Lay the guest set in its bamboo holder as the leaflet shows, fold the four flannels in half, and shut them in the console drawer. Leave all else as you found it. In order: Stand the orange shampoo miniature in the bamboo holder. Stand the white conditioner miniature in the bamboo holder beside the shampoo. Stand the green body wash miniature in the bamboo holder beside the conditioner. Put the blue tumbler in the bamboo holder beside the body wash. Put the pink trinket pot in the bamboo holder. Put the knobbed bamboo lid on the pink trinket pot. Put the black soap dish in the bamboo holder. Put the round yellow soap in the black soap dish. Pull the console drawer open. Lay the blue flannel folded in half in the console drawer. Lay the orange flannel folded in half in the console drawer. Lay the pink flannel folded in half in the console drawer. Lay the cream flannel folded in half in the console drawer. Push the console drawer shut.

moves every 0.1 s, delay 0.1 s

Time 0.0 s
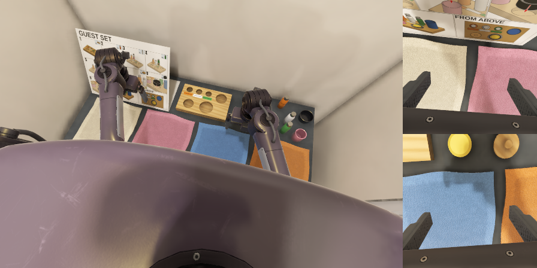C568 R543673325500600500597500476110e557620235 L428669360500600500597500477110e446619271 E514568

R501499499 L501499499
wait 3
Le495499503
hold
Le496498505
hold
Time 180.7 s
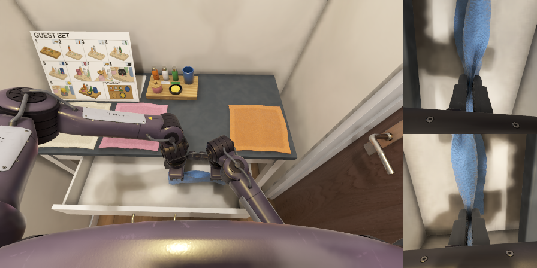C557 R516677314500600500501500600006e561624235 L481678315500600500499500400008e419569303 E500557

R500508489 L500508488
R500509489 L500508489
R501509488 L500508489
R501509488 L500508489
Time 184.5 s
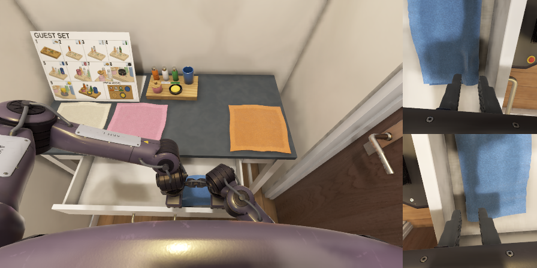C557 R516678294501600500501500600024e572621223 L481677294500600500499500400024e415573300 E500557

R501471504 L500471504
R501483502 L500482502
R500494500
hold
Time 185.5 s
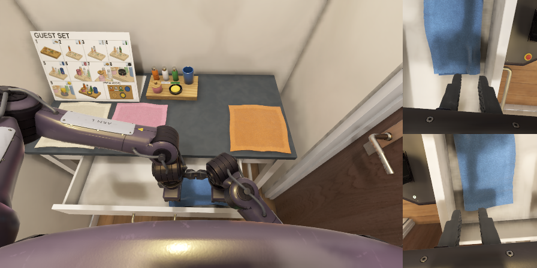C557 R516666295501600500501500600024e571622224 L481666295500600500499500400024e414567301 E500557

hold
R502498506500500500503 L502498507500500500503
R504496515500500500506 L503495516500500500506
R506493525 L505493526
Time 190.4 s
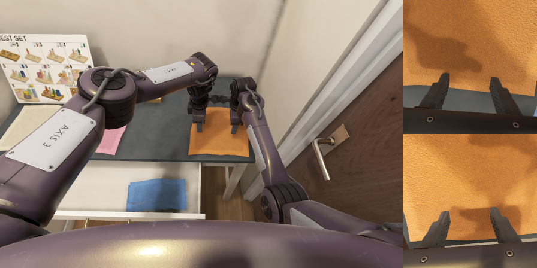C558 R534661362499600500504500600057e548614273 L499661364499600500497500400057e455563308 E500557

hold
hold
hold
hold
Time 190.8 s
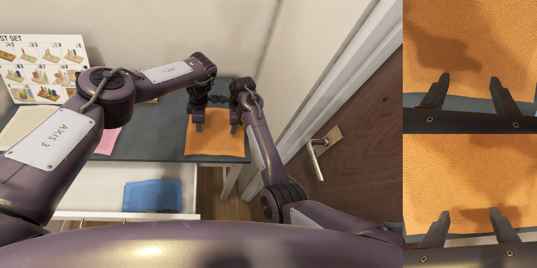C558 R534661362499600500504500600057e552614273 L499660364500600500497500400057e458563308 E500557

hold
hold
L500499498
hold
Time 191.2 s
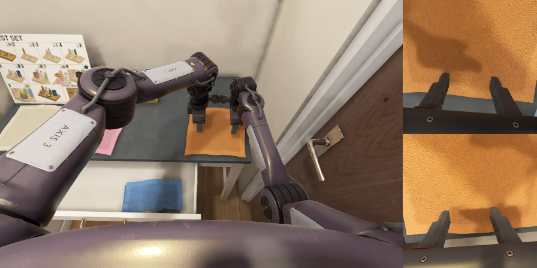C558 R534661363499600500504500600057e551614273 L499660364500600500497500400057e458563308 E500557

hold
R499505499 L499505499
R500511500 L499511500
R501512501500500499500 L500513499
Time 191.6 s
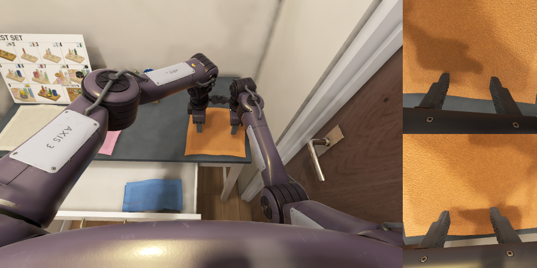C558 R535663363499600500504500600057e552614273 L500662364500600500497500400057e460563308 E500557

R501511501 L499512499
R500509500 L499509499
R499506500 L499505498
R499504499 L499504497
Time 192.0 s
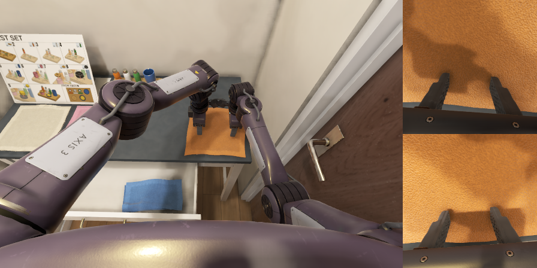C558 R535668363500600500504500600057e552614274 L500668365500600500497500400057e465568305 E500557

R499504499 L499504496
hold
R500500499
hold
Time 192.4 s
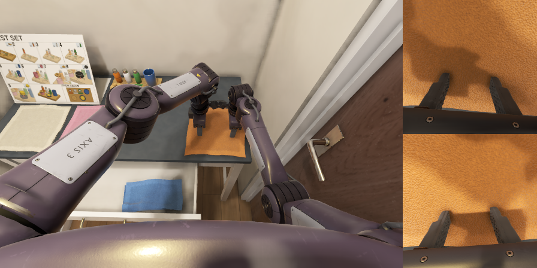C558 R535669363500600500504500600057e552613274 L500669365500600500497500400057e468569304 E500557

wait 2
L498499497
hold
R499501499 L499500496
R499502499 L499501496
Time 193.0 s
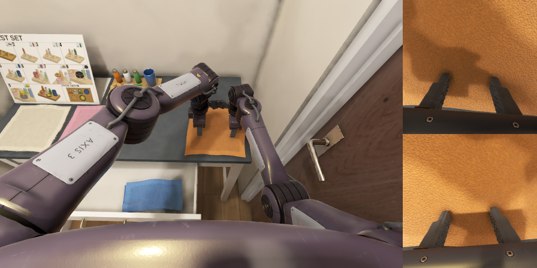C558 R535669363500600500504500600057e552614274 L500669365500600500497500400057e468570304 E500557

L498502496
R500501499500500500497 L498501496500500500497
R500502499500500500496 L498501496
R500502499500500500509 L498502496
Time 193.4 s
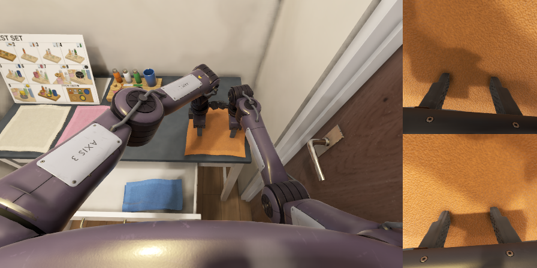C557 R535670364500600500504500600057e552613274 L500670366500600500497500400057e470570304 E500557

L498502496500500500496
R500503499500500500497 L498502496500501500495
hold
L498502496500500500500
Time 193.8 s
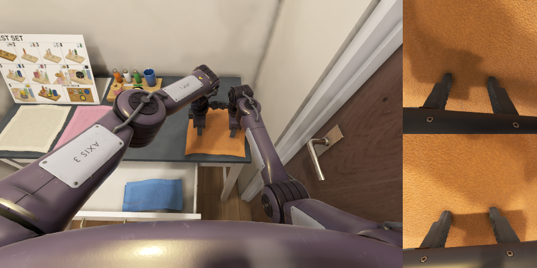C557 R535670364500600500504500600055e552613275 L500670366500600500496500400051e471571304 E500557

hold
hold
hold
R500503499500500500493 L498502496500500500493
hold
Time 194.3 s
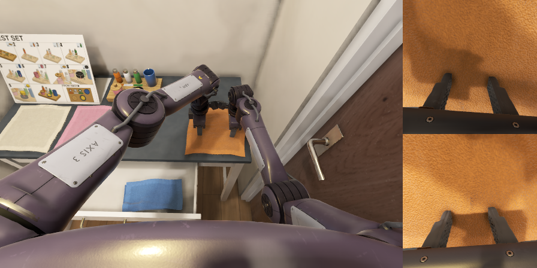C557 R535670364500600500504500600051e552613275 L500670366500600500497500400051e470571304 E500557

R500502498
L498502496500500500504
R500503499
L498502497500500500497
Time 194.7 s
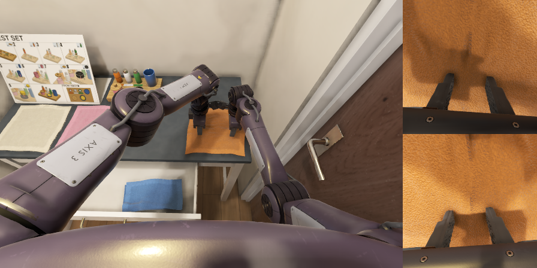C557 R535670364500600500504500600045e552613275 L500670366500600500497500400045e469571304 E500557

R500503499500500500493 L498502497500500500494
hold
L498503497500500500493
R500503499500500500504 L498503497500500500504
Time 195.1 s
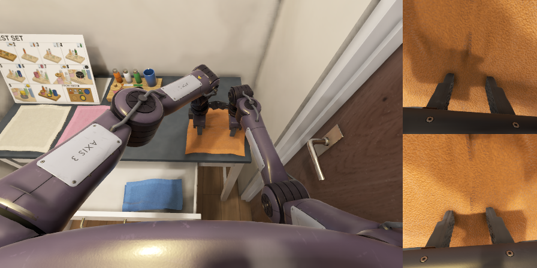C557 R535670364500600500504500600045e552613275 L500670366500600501497501400045e470571304 E500557

L498502497500500500509
R500503498500500500497
R500503498500500500493 L498502497500500500504
hold
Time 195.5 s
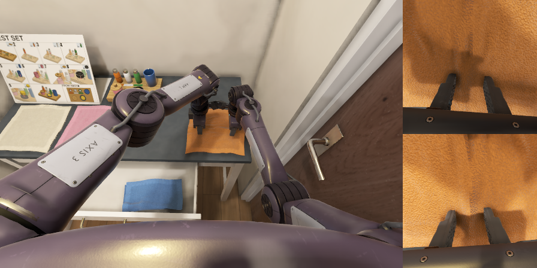C557 R535670364500600501504499600039e552613275 L500670366500600500497500400039e470571304 E500557

hold
R500503499 L498503496
hold
L498502496
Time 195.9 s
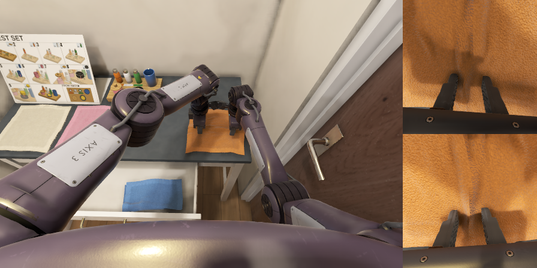C557 R535670364500600500503500600032e552613275 L500670366500600501497501400034e470571304 E500557

R500503499500500499494 L498502496500500500492
hold
L498503497
hold
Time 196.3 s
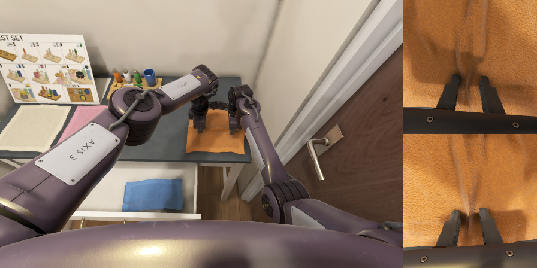C557 R535670364501600500503500600027e552613275 L500670366500600501497501400027e469570304 E500557

R500502499500500500497
R500502499499500500496
R500503499500500500495 L498502497500500500494
hold
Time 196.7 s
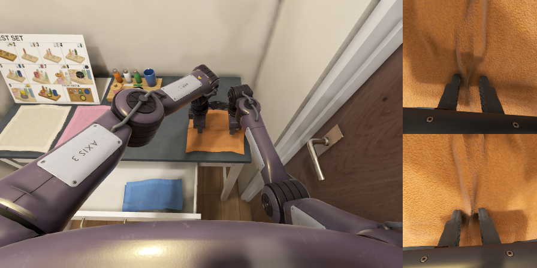C557 R535670364500600500503500600020e552613275 L500670366500600501497501400022e470571304 E500557

hold
L498503496
R500503499500500500492 L498503496500500500491
R500504499
hold
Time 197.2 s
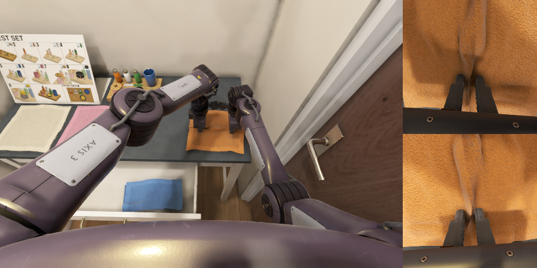C557 R535670364500600501503499600013e552613275 L500670366500600501497501400015e469571304 E500557

hold
R500503499499500500493 L498503496499500500493
R500503499499500500493 L498503496499500500493
L497503496
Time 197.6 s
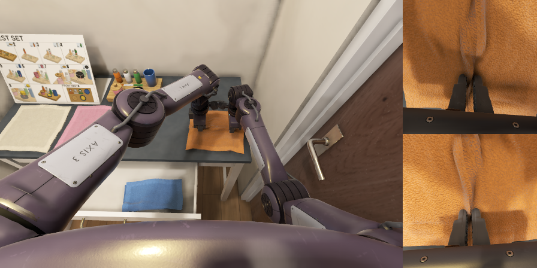C557 R534670364500600500503500600006e552613275 L500670366500600500497500400009e470571304 E500557

hold
hold
R500503499501500500490
hold
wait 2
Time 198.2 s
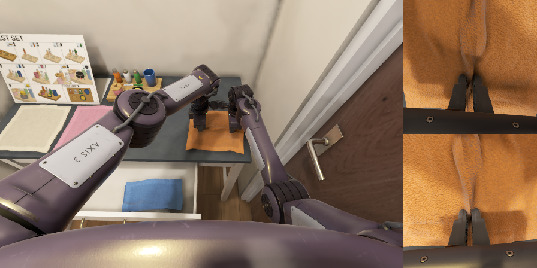C557 R534670364500600501503499600005e552613275 L500670366500600500497500400009e471571304 E500557

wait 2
R500502498
hold
R500503499
hold
L497502496
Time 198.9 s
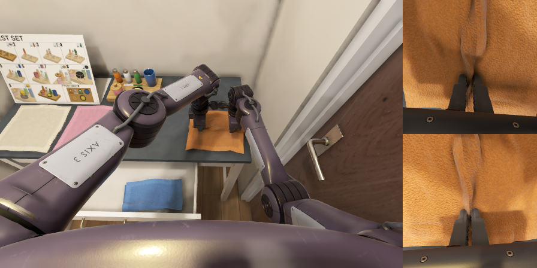C557 R534670364500600501503499600004e552613275 L500670366500600500497500400009e471571304 E500557

R500504499
L497503496
R500503499
L497503496
hold
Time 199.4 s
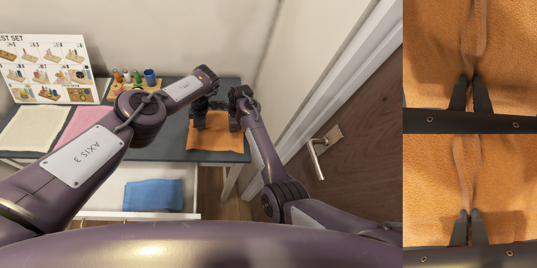C557 R534670364500600501503499600004e552613275 L500670366500600500497500400009e471571304 E500557

hold
hold
hold
R500504499
hold
hold
R500503499
hold
hold
hold
R500504499
hold
hold
R500503499
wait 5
R500504499
hold
hold
R500503499
hold
hold
hold
R500504499
L497502496
hold
R500503499 L497503496
hold
L497503496
hold
hold
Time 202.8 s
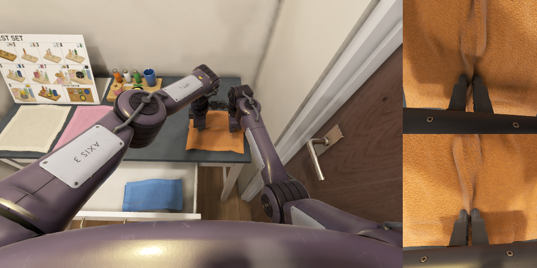C557 R534670364500600501503499600004e552613275 L500670366500600500497500400009e471571303 E500557

R500499498 L496500495
R500495498 L497495495
R500489498 L496489495
R500483497 L497483494
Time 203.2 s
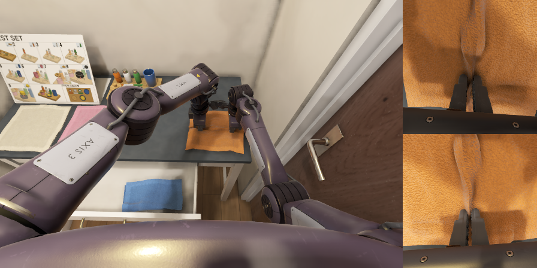C558 R534669364500600500503500600004e552614274 L500669365500600500497500400007e468570304 E500557

R500480497 L497479494
R500479497 L498479494
R500480498499499500500 L498480495
R500480498 L498480497
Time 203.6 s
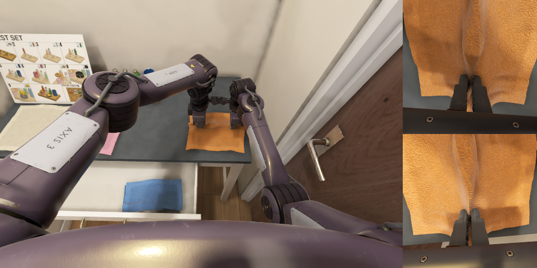C558 R535661363500600501503499600004e552614273 L500661364500600500497500400007e459564308 E500557

R500479498 L498479497500499500500
R500479498 L499479496
R500479498500499499500 L498479496
R500480498 L498480496e499484503
